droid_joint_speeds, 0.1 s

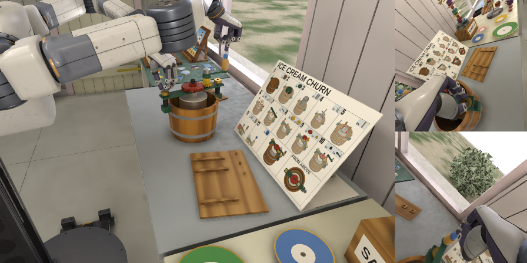R joints 101 7 -90 59 68 -69 53, 729 19 1082, 6 3 -100, 100 7 6, 0, tips 21 45 81, 17 48 125, 6 43 75, -10 40 67, -22 39 60. L joints 104 37 -104 118 78 -47 32, 473 12 984, 0 0 -100, -56 83 0, 6, tips 15 -36 124, 24 -57 125, 6 -58 125, -10 -40 67, -21 -39 59. Torso joints 669. Base. Camera 168 -797 1341, 40 74 -53, 88 -48 0

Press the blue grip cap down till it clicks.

[0.00, -0.03, 0.00, -0.02, -0.01, -0.01, 0.01, 1.00, 0.000, 0.000, 0.000, 0.000, 0.000, 0.000, 0.000, 0.000, 0.000, 0.000, 0.000, 0.000, 0.000, 0.000, 0.000, -0.04, 0.05, -0.02, 0.03, -0.07, 0.03, 0.01, 0.93, 0.000, 0.000, 0.000, 0.000, 0.000, 0.000, 0.000, 0.000, 0.000, 0.000, 0.000, 0.000, 0.000, 0.000, 0.000, 0.000, 0.000, 0.000, 0.00]
